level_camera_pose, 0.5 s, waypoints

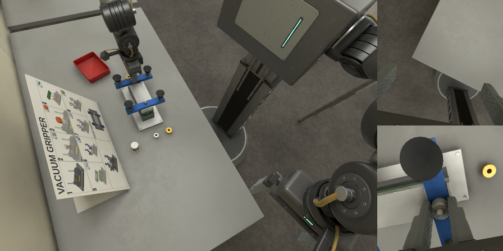R -145 710 558, 0 100 0, -46 0 89, 21. L 226 406 23, 0 100 0, -68 0 73, 110. Base. Camera 840, 11 89 44, 99 -12 0
R464678390500600500454500589021 L556602256500600500432500573110 B500500500

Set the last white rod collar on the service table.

R464668393500600500454500589013
